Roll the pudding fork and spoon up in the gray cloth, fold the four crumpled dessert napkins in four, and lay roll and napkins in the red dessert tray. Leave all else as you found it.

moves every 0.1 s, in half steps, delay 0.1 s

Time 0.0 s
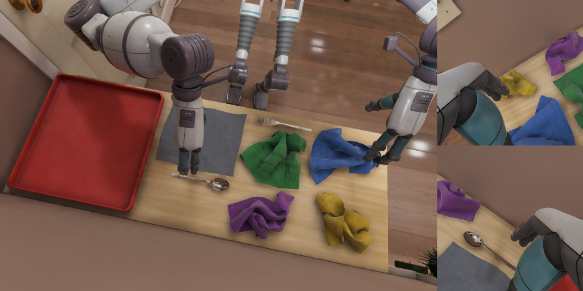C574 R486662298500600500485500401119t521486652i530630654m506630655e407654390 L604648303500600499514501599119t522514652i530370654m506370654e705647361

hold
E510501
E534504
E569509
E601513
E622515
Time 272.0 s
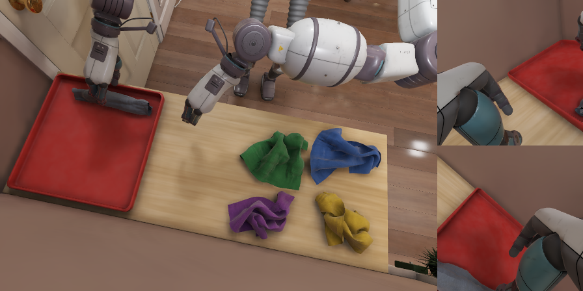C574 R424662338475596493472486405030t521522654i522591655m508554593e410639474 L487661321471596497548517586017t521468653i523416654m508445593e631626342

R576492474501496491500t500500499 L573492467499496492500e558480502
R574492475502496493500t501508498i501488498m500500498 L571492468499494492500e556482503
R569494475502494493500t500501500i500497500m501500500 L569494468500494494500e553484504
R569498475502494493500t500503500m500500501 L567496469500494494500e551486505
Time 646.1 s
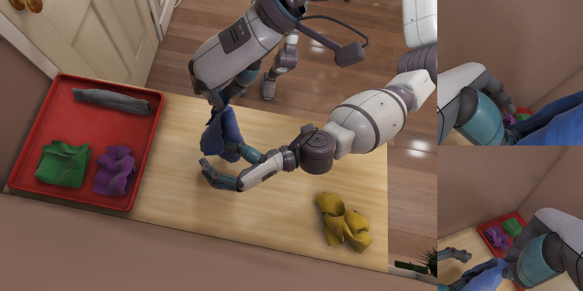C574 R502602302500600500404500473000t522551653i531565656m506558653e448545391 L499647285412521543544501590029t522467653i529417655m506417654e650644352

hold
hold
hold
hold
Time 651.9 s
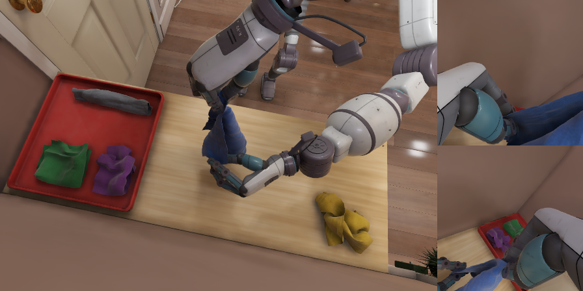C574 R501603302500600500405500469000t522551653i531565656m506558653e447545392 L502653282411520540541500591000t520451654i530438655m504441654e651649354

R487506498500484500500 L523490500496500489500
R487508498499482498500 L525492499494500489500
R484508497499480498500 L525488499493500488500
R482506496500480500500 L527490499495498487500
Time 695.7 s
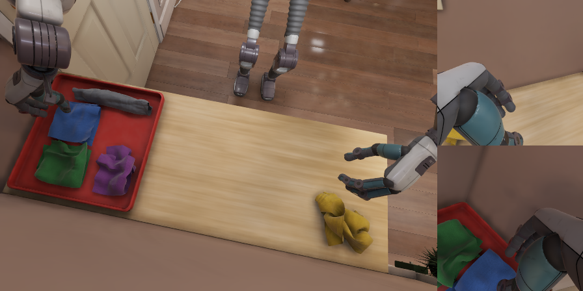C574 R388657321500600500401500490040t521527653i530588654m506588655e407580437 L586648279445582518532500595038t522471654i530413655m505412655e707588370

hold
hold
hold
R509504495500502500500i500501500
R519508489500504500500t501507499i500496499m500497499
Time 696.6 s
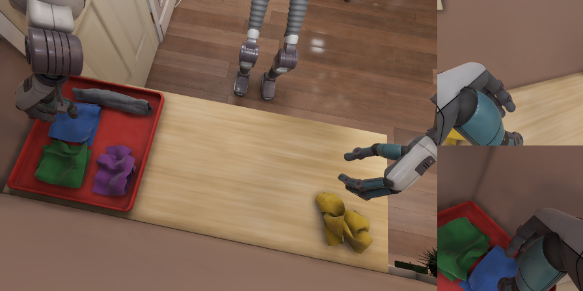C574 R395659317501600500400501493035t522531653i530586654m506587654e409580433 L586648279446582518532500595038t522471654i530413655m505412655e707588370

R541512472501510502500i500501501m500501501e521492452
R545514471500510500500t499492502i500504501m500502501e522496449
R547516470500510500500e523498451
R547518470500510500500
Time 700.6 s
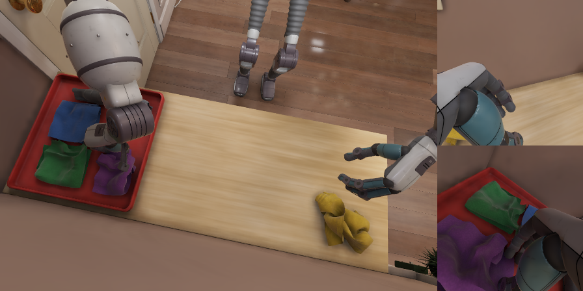C574 R422686301500600500402500518034t521531653i530585655m506585655e426589400 L586648279445582518532500595038t522471654i530413655m505412655e707588370

hold
hold
hold
R498510501
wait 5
R498510501500500500500i499500500
hold
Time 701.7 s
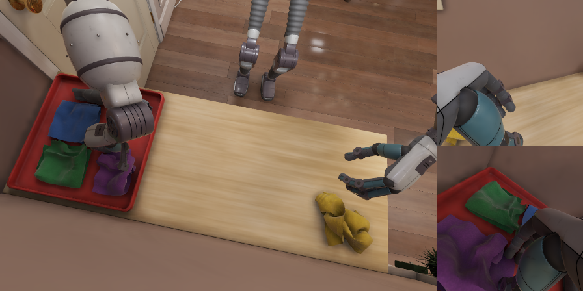C574 R422687301500600500402500518034t521531653i530585654m506585655e426589401 L586648279445582518532500595038t522471654i530413655m505412655e707588370

hold
R500510500
Ri500501501
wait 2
Rt501500500i501501500
hold
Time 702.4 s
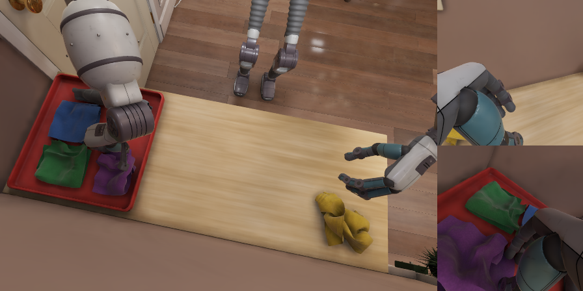C574 R422687301500600499402500518033t521531653i529585655m506585655e426589401 L586648279445582518532500595038t522471654i530413655m505412655e707588370

Ri501502500
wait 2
Rt500503500i500497500m500496500
Rt500505500i500495500m500494500
hold
Rt500505500i500495500m500494500
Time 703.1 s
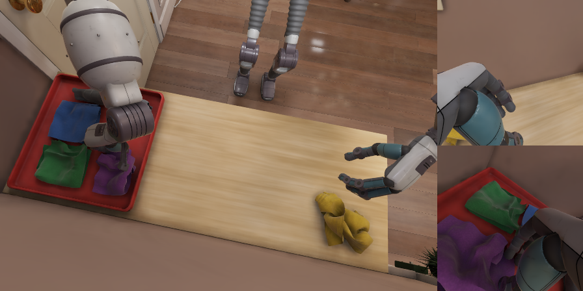C574 R422687301500600499402500518028t521533653i530583655m506581655e426589401 L586648279445582518532500595038t522471654i530413655m505412655e707588370

Rt500504500i500495500m500494500
Rt500505500i500495500m500494500
R498510501t500505500i500495500m500494500
Rt500505500i500495500m500494500
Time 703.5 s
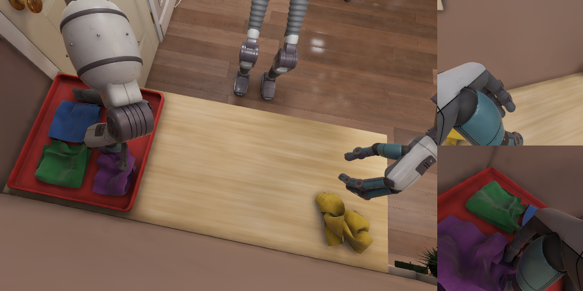C574 R422686301501600499402501518017t521537653i530576655m506573655e426589401 L586648279445582518532500595038t522471654i530413655m505412655e707588370

Rt501506500i500495500m500494500
Rt501506500i500494500m500494500
Rt501506500i500494500m500494500
Rt500506500i500494500m500494500
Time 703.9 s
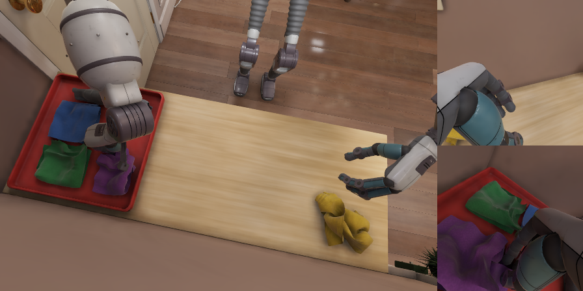C574 R422686301501600499402501518006t521542654i530571655m506567655e426589401 L586648279445582518532500595038t522471654i530413655m505412655e707588370

Rt500507499i500494499m500494499
Rt500507499i500494499
Rt500502499i500494499
hold
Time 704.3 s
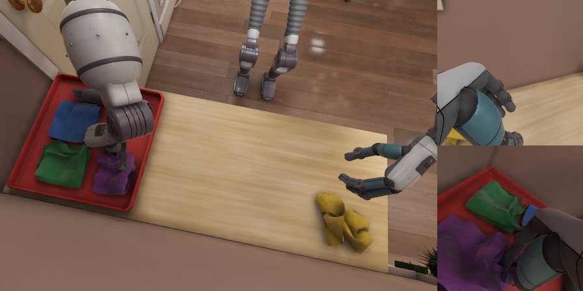C574 R422686301501600499402501518000t521546654i530565655m506562655e426589401 L586648279445582518532500595038t522471654i530413655m505412655e707588370

Rt501509497i500496498m500496498
Rt502523492i499489494m501493496
Rt504535486i499481491m501489494
Rt505537484i499479490m501488494
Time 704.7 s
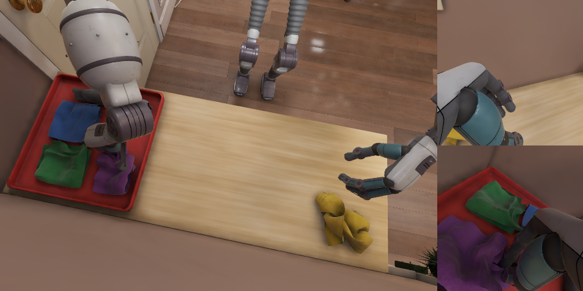C574 R422687301501600499402501518000t521547653i530564654m506561654e426589401 L586648279445582518532500595038t522471654i530413655m505412655e707588370

hold
hold
hold
R498510501i502477489
hold
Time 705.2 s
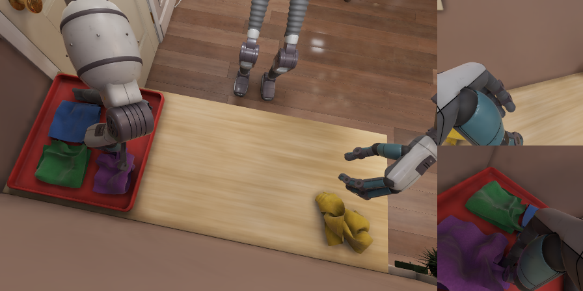C574 R422687301501600499402501518000t519548653i527565654m503560654e426589401 L586648279445582518532500595038t522471654i530413655m505412655e707588370

hold
hold
hold
R499498498
R501490497502498499500
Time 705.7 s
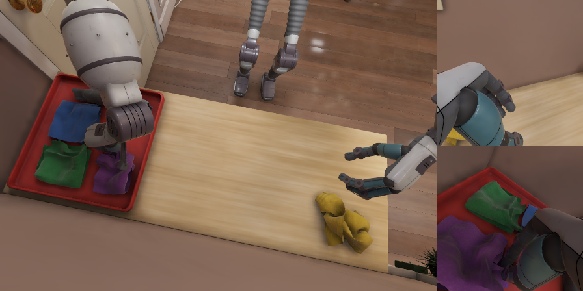C574 R422687301500600499402501518000t521548653i530565654m504558654e426589401 L586648279445582518532500595038t522471654i530413655m505412655e707588370

R502480495
R505468496500498500500
R505458496500496500500
R504454494500496500500
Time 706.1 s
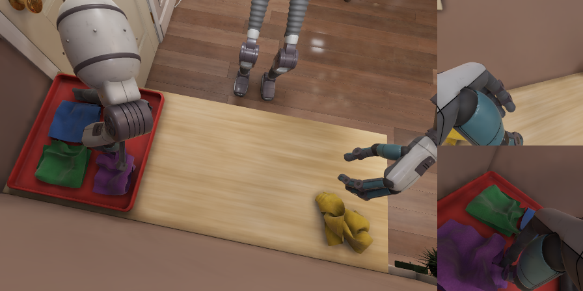C574 R423682301501600500401501516000t521549653i530565654m504557653e425588401 L585648279445582518532500595038t522471654i530413655m505412655e707588370

R504454492500496500500e499474504
R504456494
R504454494500496500500
R504456494
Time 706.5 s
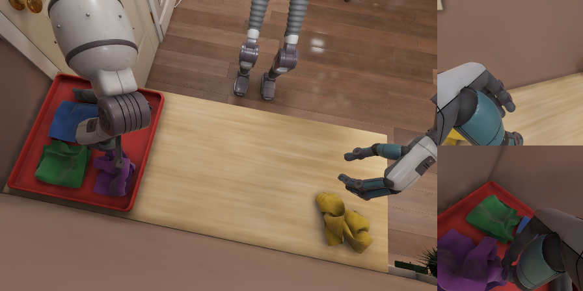C574 R424673299501600500401501514000t521549653i530565654m504557653e425583402 L586648279445582518532500595038t522471654i530413655m505412655e707588370

R502458495500496500500
R502462495
R503468497501498502500
R503476497e504484499
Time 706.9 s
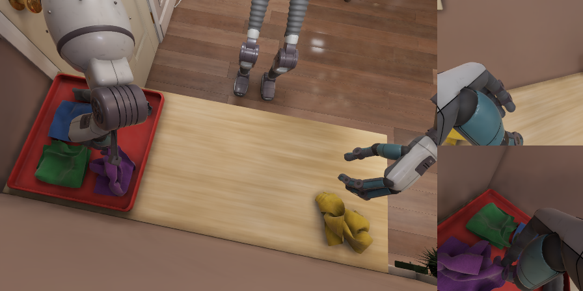C574 R424664298501600500401501512000t521549653i530565654m504557653e424580403 L586648279445582518532500595038t522471654i530413655m505412655e707588370

R501486497
hold
hold
hold
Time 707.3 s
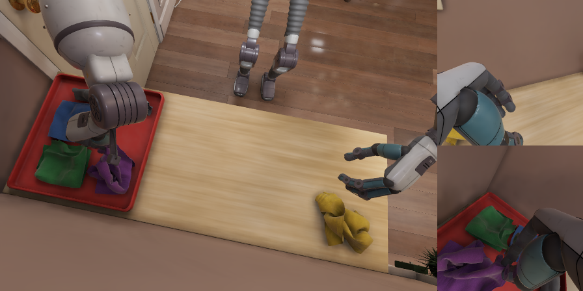C574 R424662298500600500401500511000t521549653i530565654m504557653e425578403 L586648279445582518532500595038t522471654i530413655m505412655e707587370

hold
hold
hold
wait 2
R506488498500498500500
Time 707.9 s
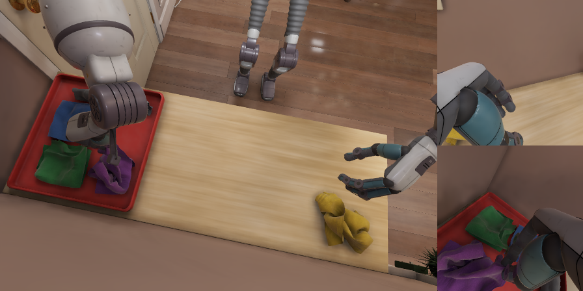C574 R424662298500600500401500511000t521549653i530565654m504557653e425578403 L586648279445582518532500595038t522471654i530413655m505412655e707587370

R510474498500496500500
R514458497500494500500
R515454494500494500500
R517450494500494500500e503476503
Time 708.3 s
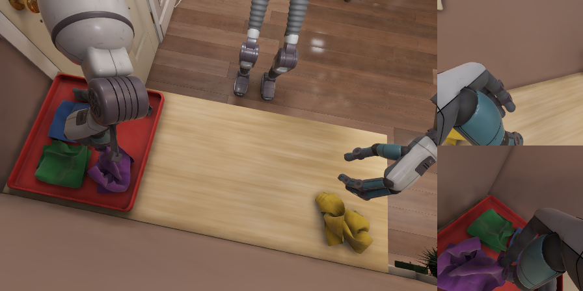C574 R426656298500600500400500508000t521549653i530565654m504557653e425577404 L586648279445582518532500595038t522471654i530413655m505412655e707587370

R519446493500494500500e505470502
R519442493502492499500
R520436491500492500500
R521440492500492500500
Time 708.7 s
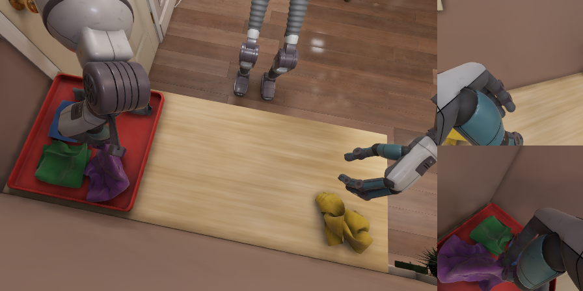C574 R430645296500600500400500503000t521549653i530565654m504557653e425571404 L586648278445582518532500595038t522471654i530413655m505412655e707588370

R523440492500492500500
R525440493502490499500e507472502
R525444493500490500500e507472502
R525446493500490500500e507474502 L498500501
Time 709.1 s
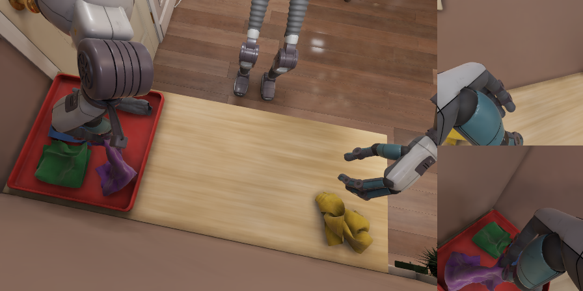C574 R435633295500600500400500497000t521549653i530565654m504557653e427567405 L585648279445582518532500595038t522471654i530413655m505412655e707588370

R526452495500490500500e506480500 L494500502501500502500
R528458494500490500500e506482500 L489502504502500506500
R528466494499490498500e506482500 L485504506503500508500
R530470495499488498500 L481504507503500509500
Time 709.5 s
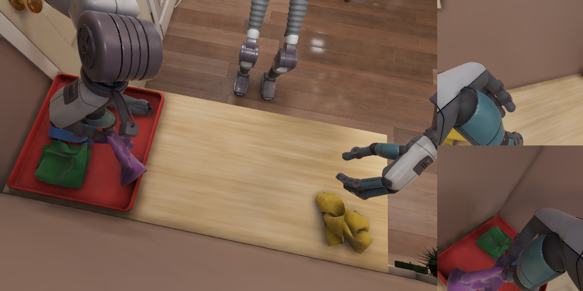C574 R440623294500600500401500490000t521549653i530565654m504557653e428562405 L584649279444580519532500595038t522471654i530413655m505412655e707588370

R535474498500486500500 L477502506504500511500
R542476499500484500500 L472504510505500513500
R547476500500482500500 L468506512506502515500
R549478501500480500500 L466506512506502517500
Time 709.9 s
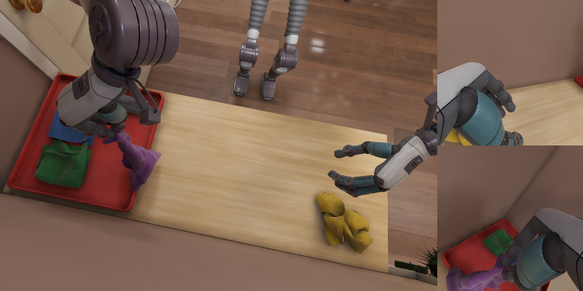C574 R448618293500600500402500480000t521549653i530565654m504557653e429560405 L579649281438575521532500595038t522471654i530413655m505412655e706591369

R555478503500478500500e503484503 L464506513507500519500
R557480505499476498500e503484503 L462506514507500519500
R562480505499476498500e503486503 L461506514508500521500
R562482507502474499500e503488503 L461510514508502521500
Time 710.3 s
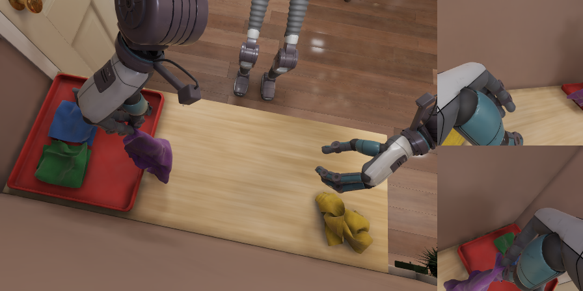C574 R459614294500600500406500465000t521549653i530564654m504557653e429557405 L571650284429566525533500594038t522471654i530413655m505412655e705597368

R562480505500474500500 L460506513508500521500
R562482507500474500500 L460506513505500519500
R560486508499476498500 L461508514505500519500
R558486508499476498500 L461506514507502519500e485544495
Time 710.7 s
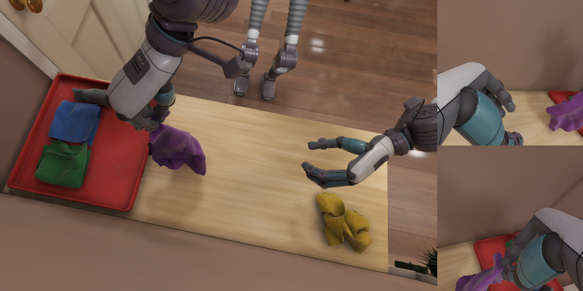C574 R472610295500600500414500449000t520549653i530564654m504557653e430555405 L563651287421555528533500594038t522471654i530413655m505412655e703605367

R556486507501478497500 L462506514507502519500
R553486506502478499500e508488497 L466504512506500517500
R549488506500480500500e508488497 L469508514506500517500
R544490505500482500500e504488501 L472504510506500515500
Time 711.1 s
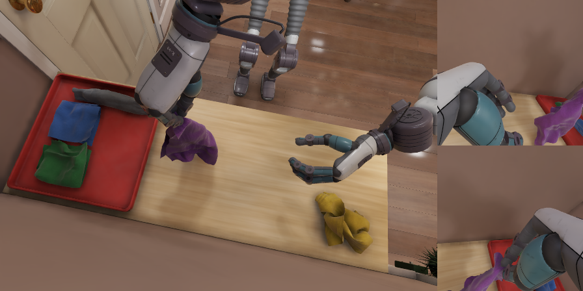C574 R483607296500600501423500436000t520550653i530564654m504557653e431553405 L555651289415544531534500594038t522471654i530413655m505412655e700614366

R539490507499484498500 L476506509505500513500
R532492505499486498500 L479504508503500509500
R525494504499490498500 L483506506503500508500
hold
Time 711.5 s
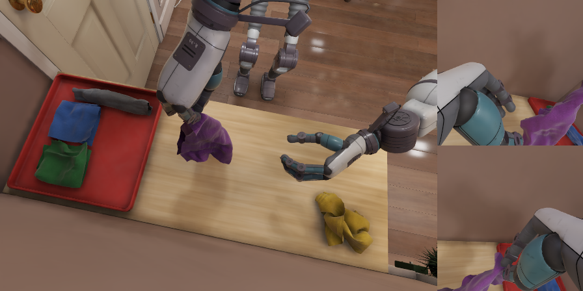C574 R490606298500600500431500428000t520550653i530564654m504557653e432552405 L550652291412536532534500594038t522471654i530413655m505412655e698622366

R506498500
L500498500
hold
hold
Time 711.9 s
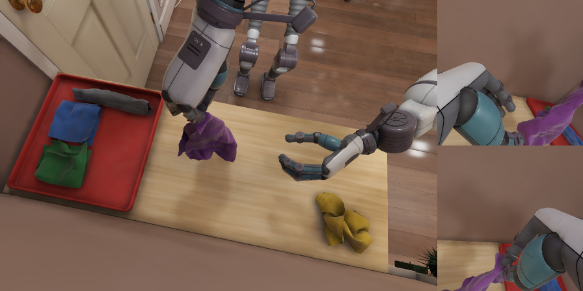C574 R492605298501600500432500427000t520550653i530564654m504557653e432552404 L550652291412534532534500594038t522471654i530413655m505412655e697624366

hold
hold
hold
hold
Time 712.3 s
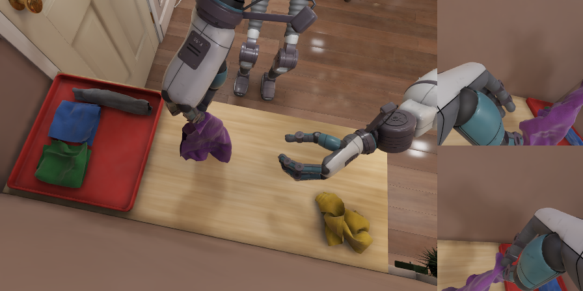C574 R491605298501600500432500427000t520550653i530564654m504557653e432552404 L549652291412534532534500594038t522471654i530413655m505412655e697624366

hold
hold
hold
hold
